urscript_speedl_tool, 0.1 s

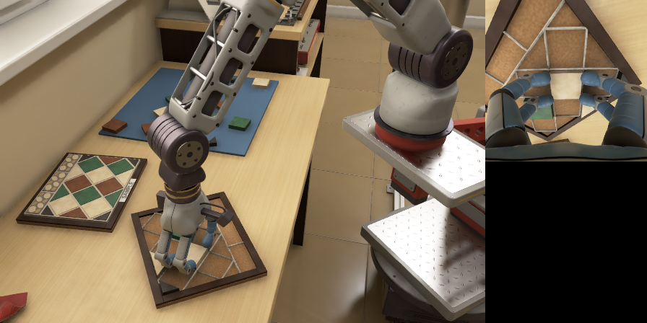R -100 655 607, 1 100 0, -41 0 -91, 40, tips 19 -28 131, 18 28 130, -18 28 130, -18 -28 130. Base. Camera 670, 0 59 81, 100 0 0

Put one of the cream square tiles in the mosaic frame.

speedl(in_tool([0.001, 0.005, -0.008, 0.03, -0.02, 0.04]), a=5)
rq_move(170)
set_thumb([0.000, 0.000, 0.000])
set_index([0.000, 0.010, 0.000])
set_middle([0.000, 0.010, 0.000])
set_ring([0.000, -0.010, 0.000])
set_base([0.000, 0.000, 0.00])
